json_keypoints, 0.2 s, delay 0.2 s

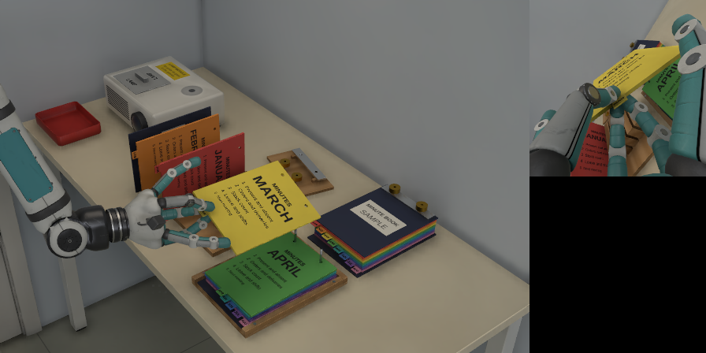R 581 -532 935, 95 -31 -9, 3 37 -93, 1, tips 0 -8 146, 89 -29 145, 5 7 146, -6 7 147, -88 -29 145. Base. Camera -52 -1415 1756, 54 62 -57, 76 -65 1
{"arm": {"points": [466.8, -495.3, 945.8, 580.3, -535.9, 944.5, 580.8, -528.2, 925.0], "thumb": [0.0, -8.1, 146.3], "index": [89.1, -29.4, 144.6], "middle": [5.1, 6.7, 146.0], "ring": [-5.8, 6.6, 147.0], "little": [-88.5, -29.2, 144.7]}, "base": [0.0, 0.0, 0.000]}

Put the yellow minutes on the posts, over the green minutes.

{"arm": {"points": [466.1, -514.0, 879.5, 578.2, -557.5, 898.5, 578.7, -554.7, 857.6], "thumb": [0.0, 19.2, 125.2], "index": [89.2, -29.5, 144.5], "middle": [-8.3, -14.4, 128.6], "ring": [10.2, -16.4, 126.0], "little": [-88.6, -29.3, 144.7]}, "base": [0.2, 0.0, 0.000]}
